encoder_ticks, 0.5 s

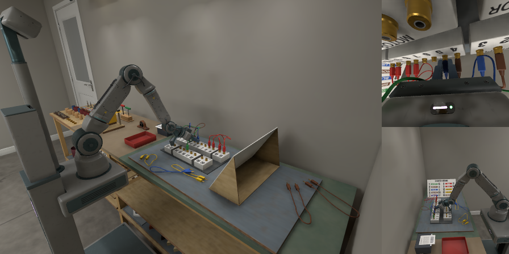R joints 6 38 -10 120 4 -31 5, 646 -169 77, 76 -29 -59, 35 94 -1, 12. Torso joints 488. Base. Camera -227 -967 629, 67 65 -36, 68 -73 -4
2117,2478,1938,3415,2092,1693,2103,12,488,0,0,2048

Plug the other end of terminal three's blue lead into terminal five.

2117,2476,1937,3414,2092,1696,2103,27,488,0,0,2048
